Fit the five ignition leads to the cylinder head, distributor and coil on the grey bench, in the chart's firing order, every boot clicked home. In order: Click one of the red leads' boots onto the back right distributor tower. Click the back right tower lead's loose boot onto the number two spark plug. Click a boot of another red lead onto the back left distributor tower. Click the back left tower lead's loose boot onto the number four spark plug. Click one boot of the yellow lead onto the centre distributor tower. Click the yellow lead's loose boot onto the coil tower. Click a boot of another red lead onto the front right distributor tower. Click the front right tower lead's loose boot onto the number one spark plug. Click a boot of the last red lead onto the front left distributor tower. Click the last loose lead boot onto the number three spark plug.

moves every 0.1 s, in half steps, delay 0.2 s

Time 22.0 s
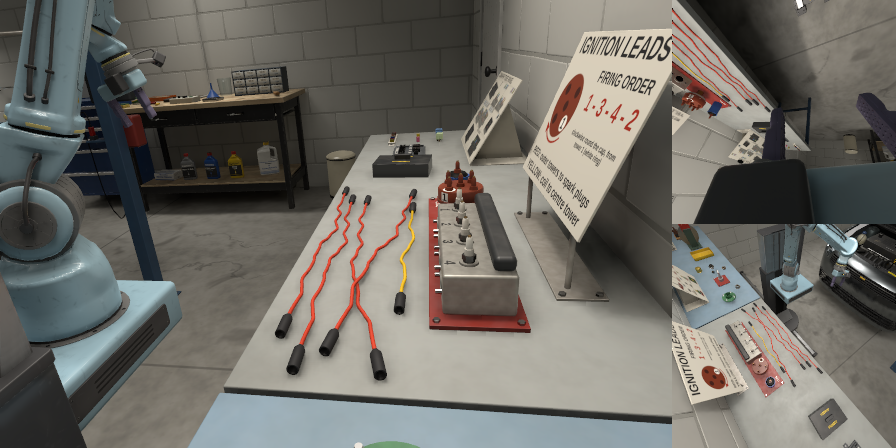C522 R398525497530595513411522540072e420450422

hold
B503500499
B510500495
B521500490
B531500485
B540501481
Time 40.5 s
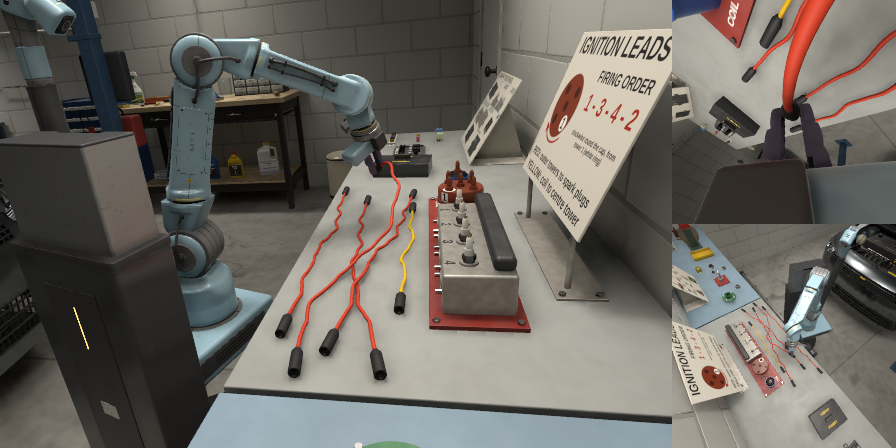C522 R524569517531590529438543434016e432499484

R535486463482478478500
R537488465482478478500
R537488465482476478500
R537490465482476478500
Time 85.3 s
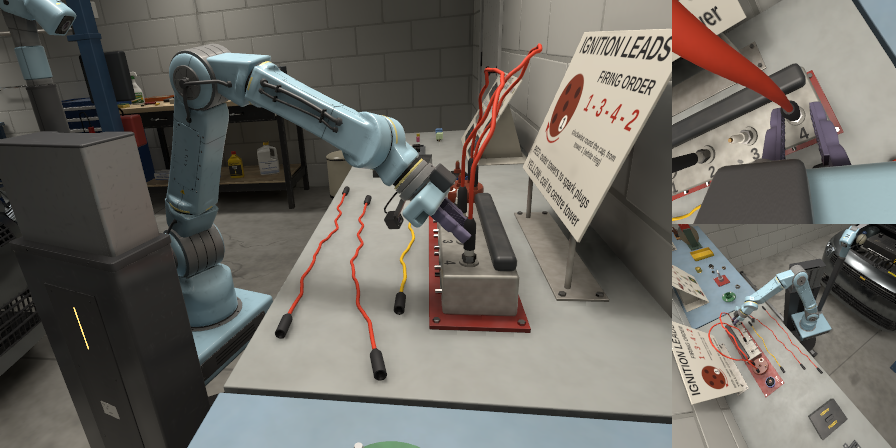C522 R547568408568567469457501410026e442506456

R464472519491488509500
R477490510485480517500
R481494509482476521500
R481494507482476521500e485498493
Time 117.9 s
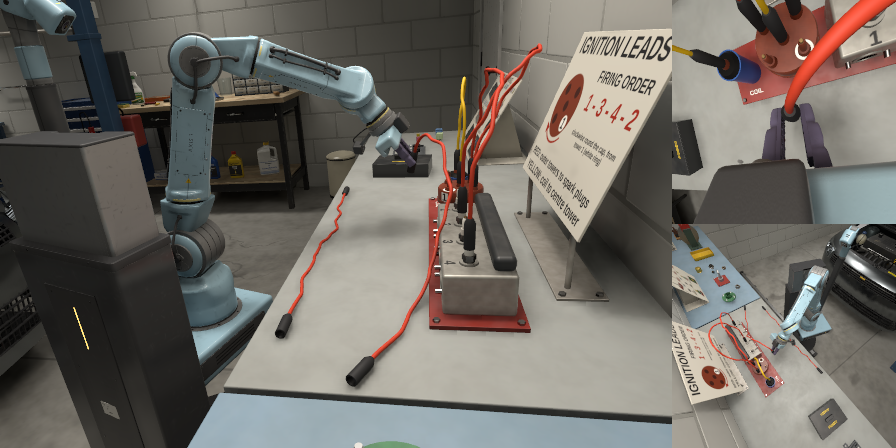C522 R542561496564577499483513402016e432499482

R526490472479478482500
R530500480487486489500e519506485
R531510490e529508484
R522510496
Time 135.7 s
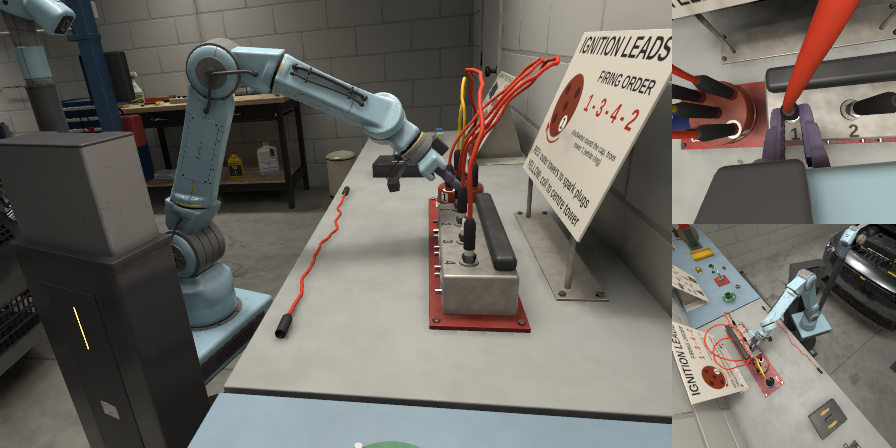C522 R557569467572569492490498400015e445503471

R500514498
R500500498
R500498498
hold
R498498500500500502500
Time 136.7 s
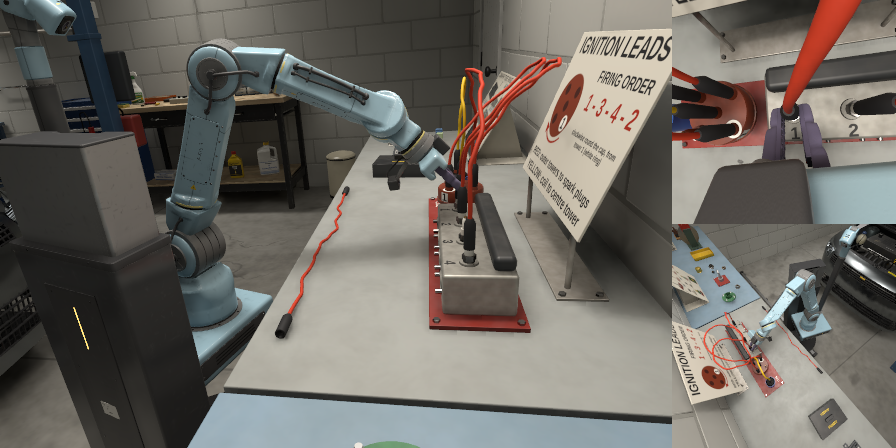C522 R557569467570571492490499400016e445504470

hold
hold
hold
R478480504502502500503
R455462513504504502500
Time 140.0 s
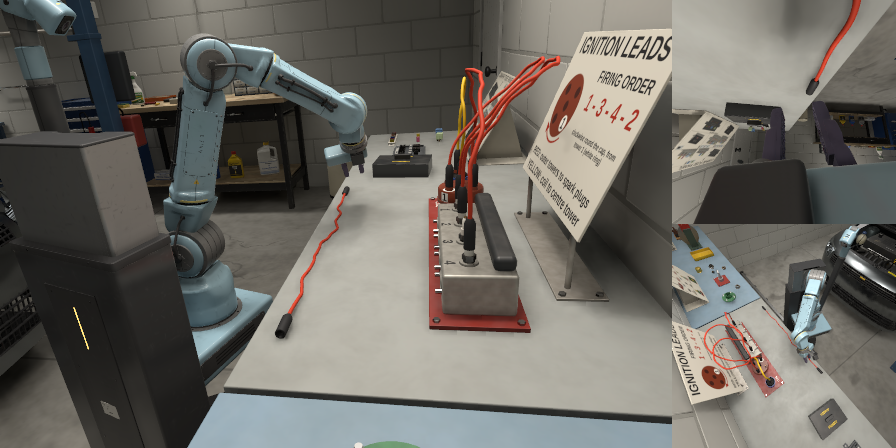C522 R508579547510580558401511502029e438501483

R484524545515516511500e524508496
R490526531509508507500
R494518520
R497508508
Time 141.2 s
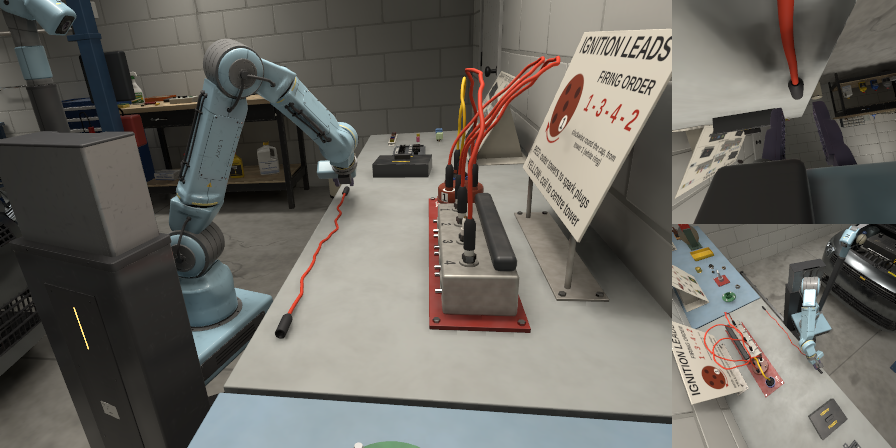C522 R502595563511573567401500516029e451505484

R500522520
R501512512
hold
hold
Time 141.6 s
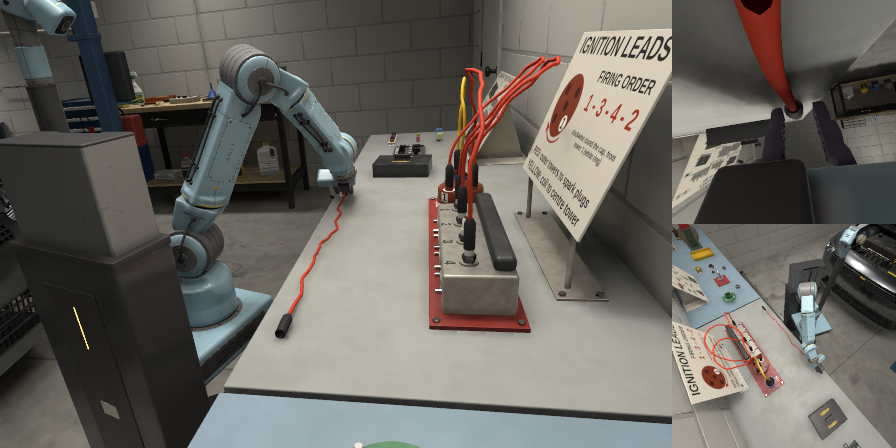C522 R502599567510573567401500516029e457508485

R500500500500500498471
R500500500
hold
hold
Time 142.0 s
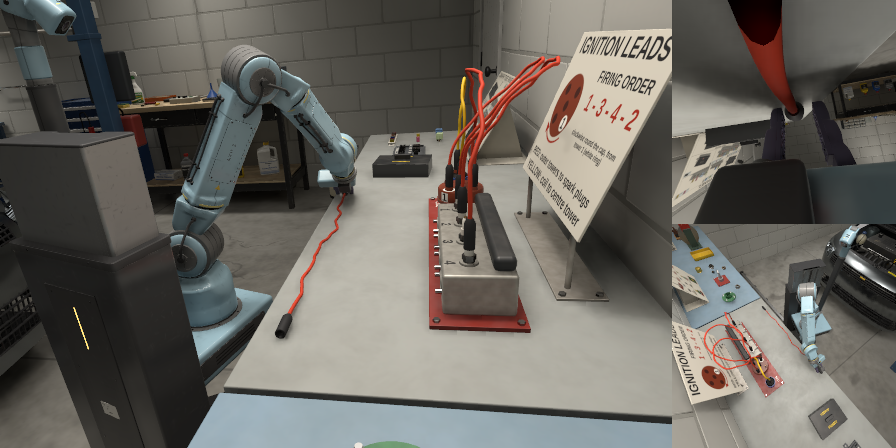C522 R502599567511573567401501516017e457508485

hold
hold
hold
hold
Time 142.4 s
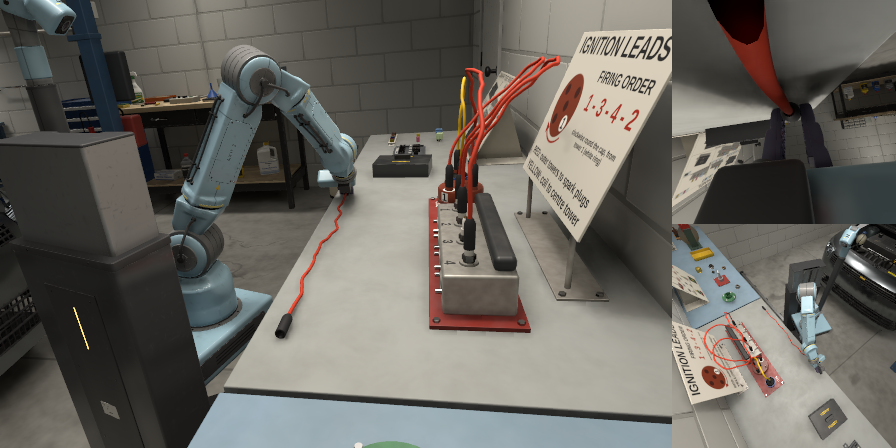C522 R502599567511573567401501516016e457508485

R502478496494494498500
R505458490489490493500
R507450485483486487500
R514454479477482484500
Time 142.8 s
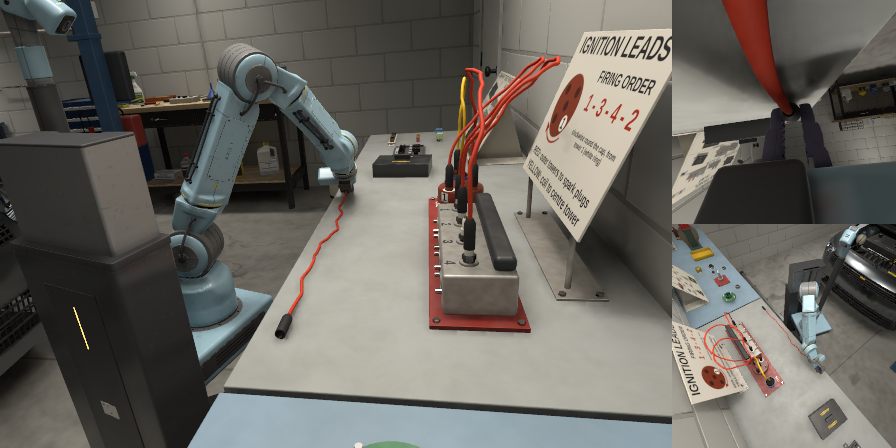C522 R502595566510576565401504512016e451505488

R516456475475478482500
R518460471475478482500
R521466466475480482500
R523470464473480482500
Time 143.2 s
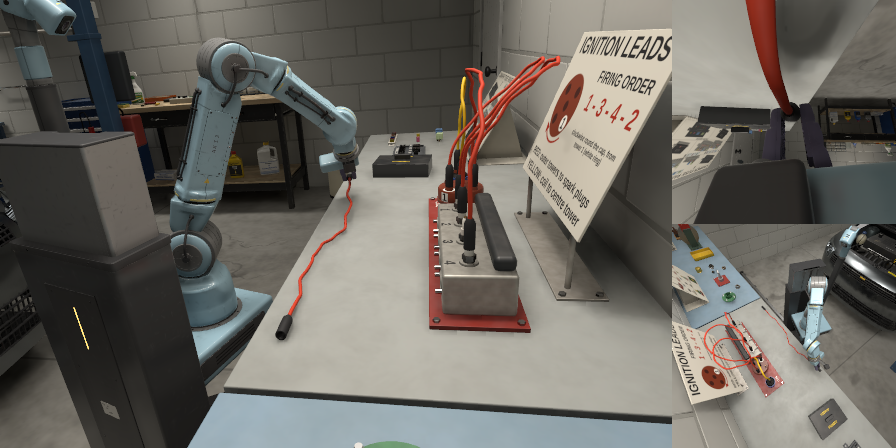C522 R506585560512585552402517495016e442502491

R527472460473478482500
R527474460475478482500
R527474458475478482500
R527474458475480482500
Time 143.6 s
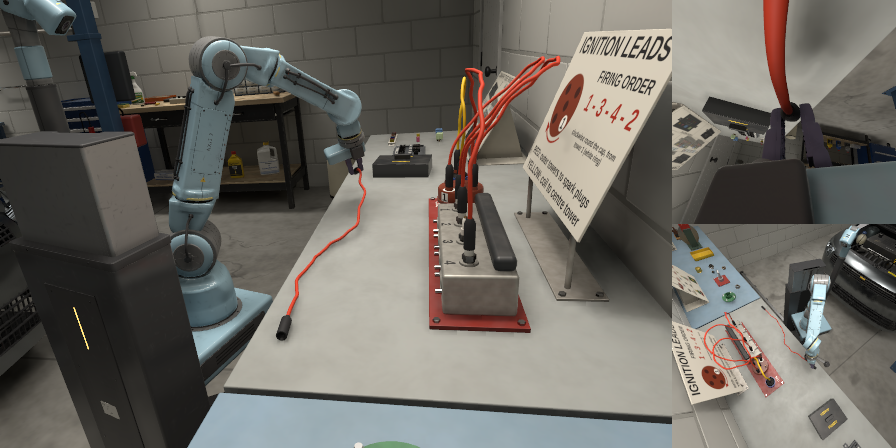C522 R512578551517592535408528472016e439501491

R529476458475480482500
R529476458475478482500
R529476458473478482500
R531476458473480482500
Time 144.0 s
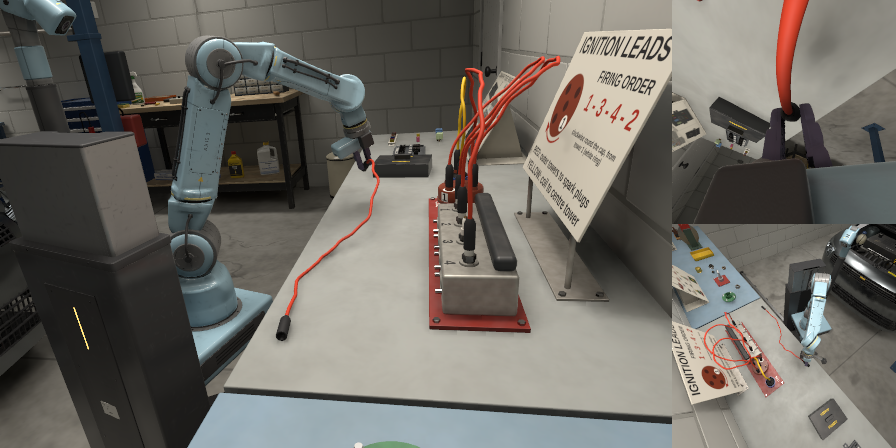C522 R517573542524594523417532454016e438501491

R533480458475480482500
R533482458475478482500
R533482458475478482500
R533482458475480482500
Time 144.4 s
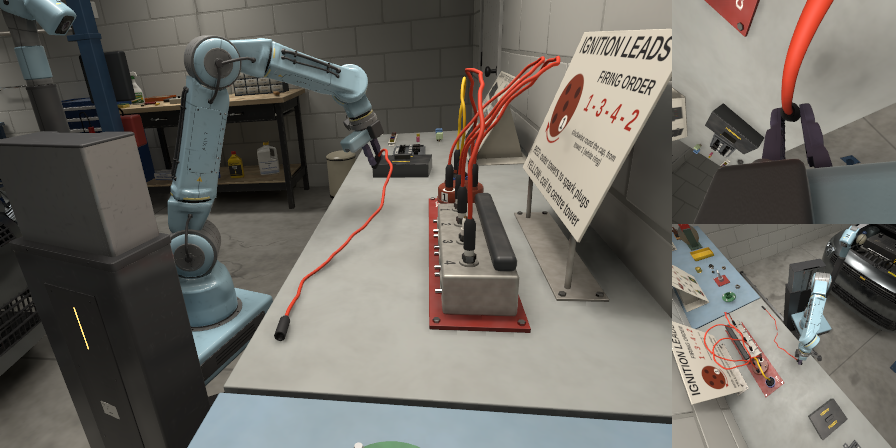C522 R524568533535593509431532435016e437500491

R536484457475480482500
R535486459475480482500
R536488457475478482500
R537488459473478480500
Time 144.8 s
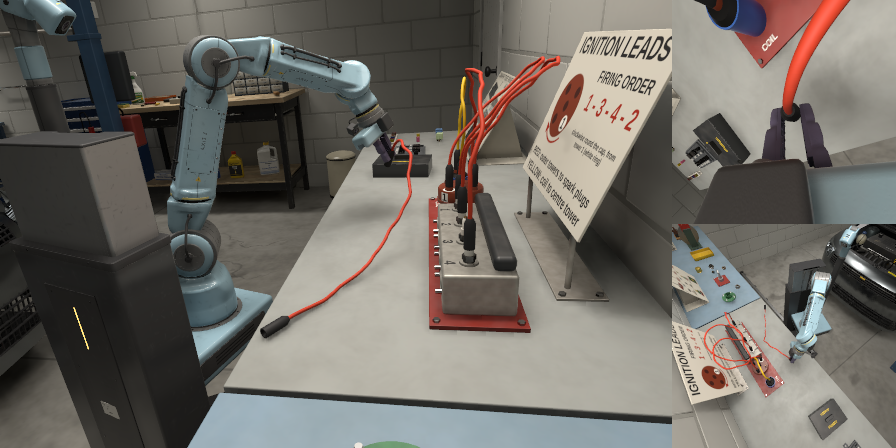C522 R532565524546589498446526420016e437500490

R537486459475480480500e503500490
R537488459475480482500
R536488457475478482500
R535488461475478482500
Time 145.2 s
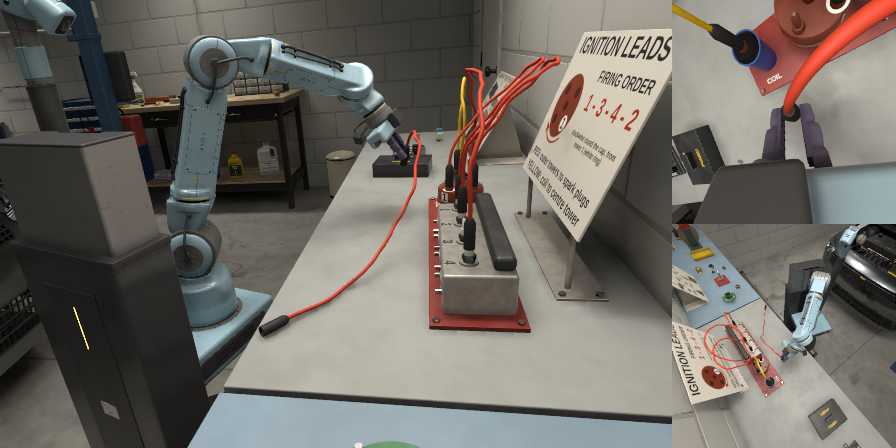C522 R540562514559580490463516408016e437500488

R537488461475480482500
R539492465477482482500
R536500473485488489500
R531508484
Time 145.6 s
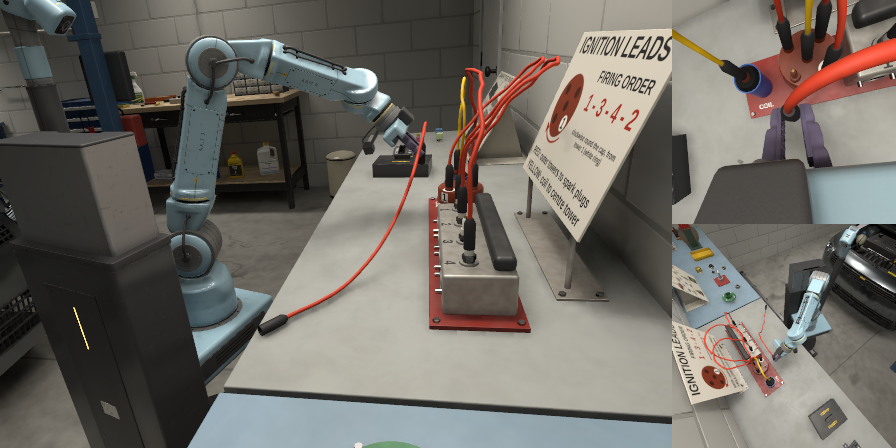C522 R548560506571570487480502402016e438500488

R523510494
R510504499
hold
hold
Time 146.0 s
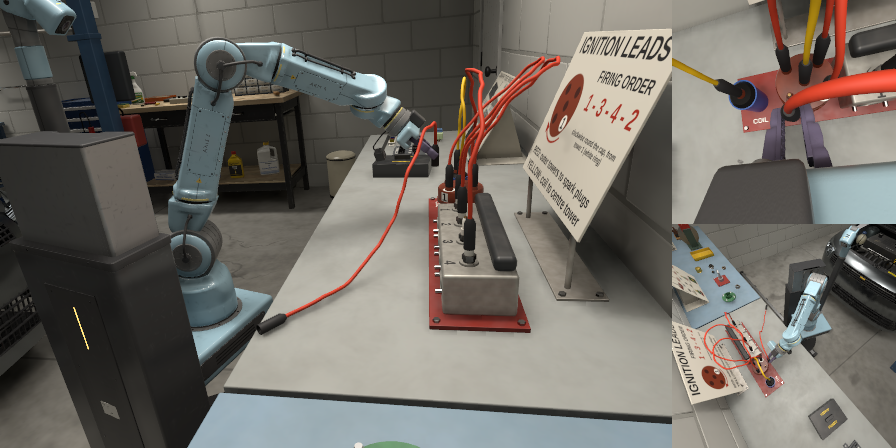C522 R553561503572568487482500402016e442502488

hold
hold
hold
hold
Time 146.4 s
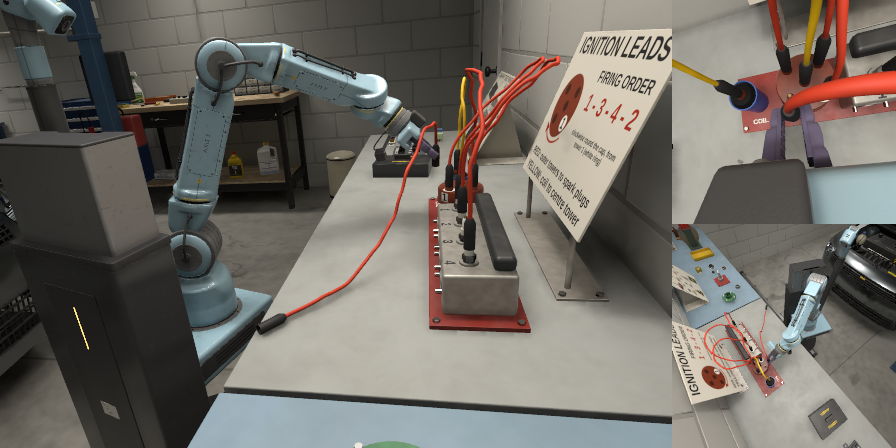C522 R553561503572568487482500402016e442502488

R504500500
R526502496
R547508494498500502500
R536514497
R512518501
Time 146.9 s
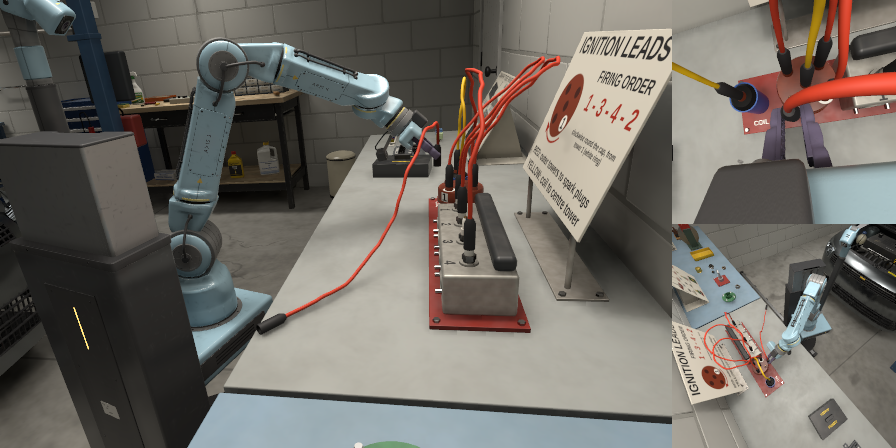C522 R557562503572568486481500402016e447503488

R500520500
R500522498
R498514498
hold
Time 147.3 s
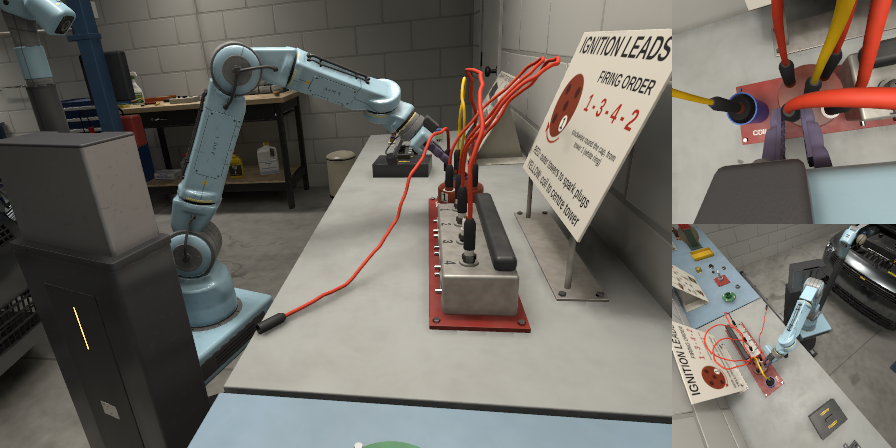C522 R560567503571569486482499402016e449505488

hold
hold
R498518500
R498534500
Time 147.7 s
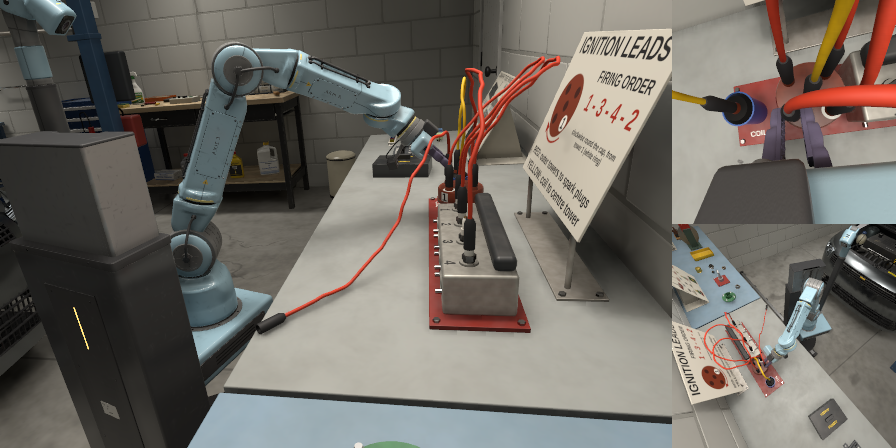C522 R560567503572568486482499402016e449505488

R498536500
R498534500
R498528500
hold
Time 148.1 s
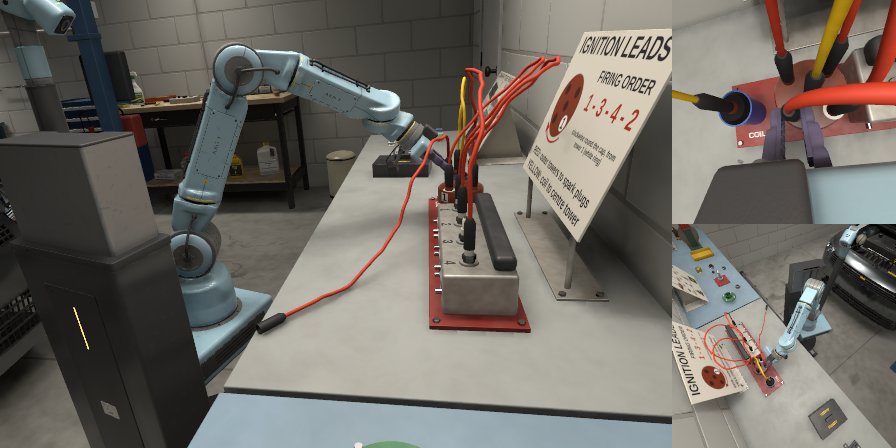C522 R560570503573567486482499402016e450505490

hold
hold
R500514500
R500500500
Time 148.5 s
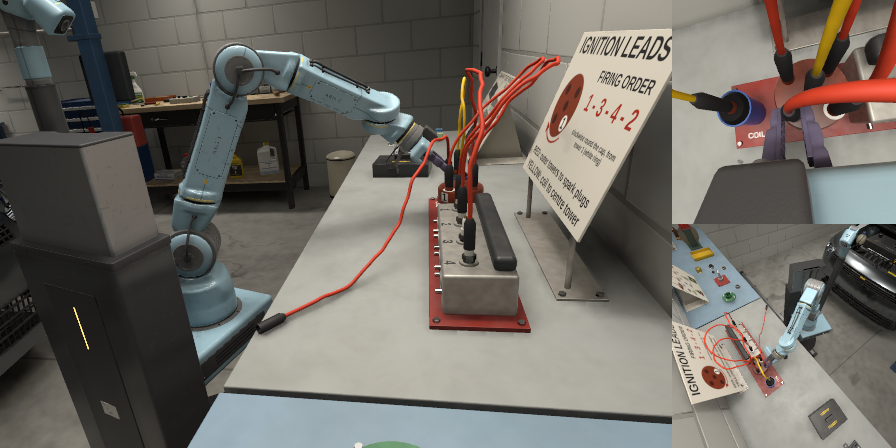C522 R560570503573567486482499402016e450505490

R498498500
R498496500
hold
hold
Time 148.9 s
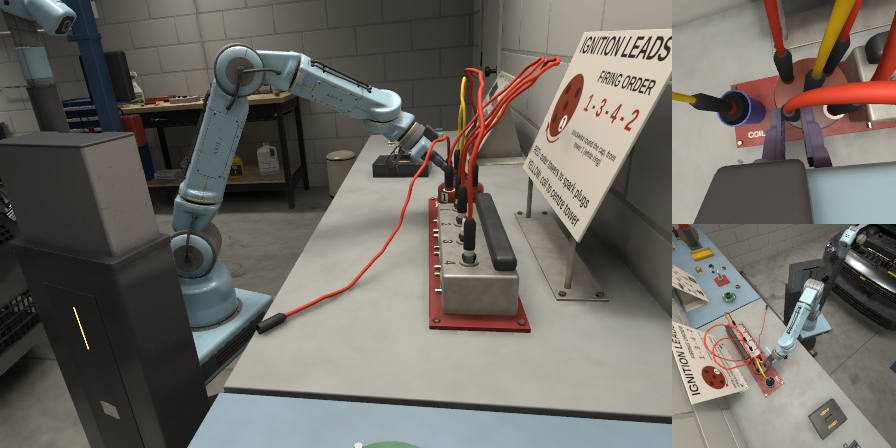C522 R560570503572568486482499402016e450505489

R498496500500500500510
hold
R498498500
hold
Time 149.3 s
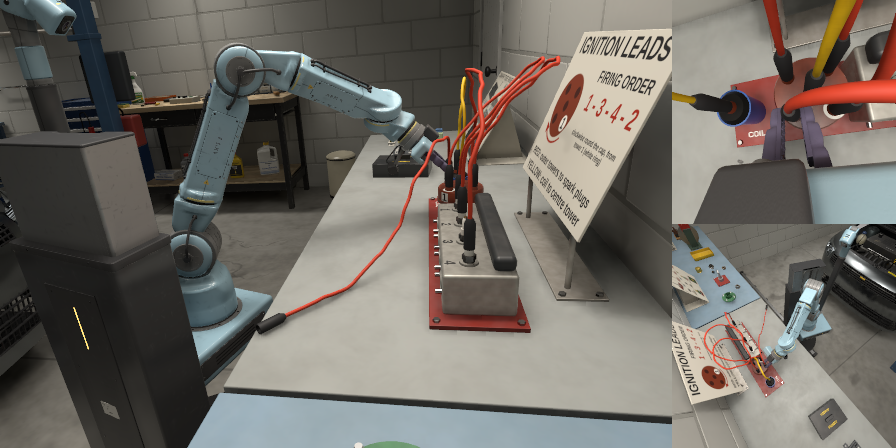C522 R560569503572568486482499402021e450505489

hold
hold
hold
hold
